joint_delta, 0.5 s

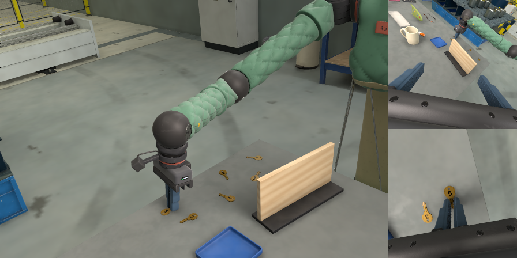R joints 65 22 -44 58 -135 98 37, 1050 -283 13, 13 -4 -99, -30 -95 0, 7. L joints 48 47 -19 108 -85 75 -17, 802 279 299, 38 -79 -49, -87 -48 9, 110. Torso joints 621. Camera 1538 252 609, -66 -58 -47, -62 78 -10

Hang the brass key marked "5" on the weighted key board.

R517503500507508521503499 L500501501501500500500500
